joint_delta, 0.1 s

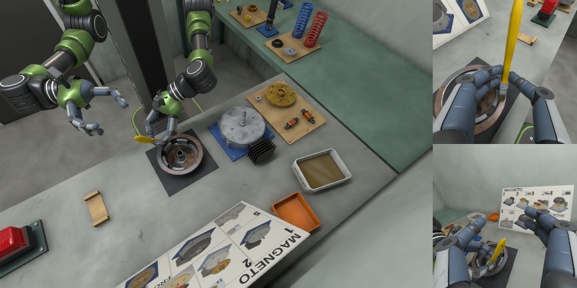R joints 39 -11 113 93 -103 13, 497 -261 261, 91 41 0, 41 -91 0, 65, tips 0 -42 145, 12 41 146, -12 41 146. L joints -29 10 84 62 -78 35, 507 -188 97, 44 -69 -57, -85 -53 0, 5, tips 0 12 145, 12 -10 145, -12 -12 146. Torso joints 667. Base. Camera 884 -219 665, -40 28 -87, 54 84 1

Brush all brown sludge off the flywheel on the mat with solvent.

R500500500500501500501t500500500i500500500m500500500 L514471533503484499495t500479490i500518491m500518492 B500500500
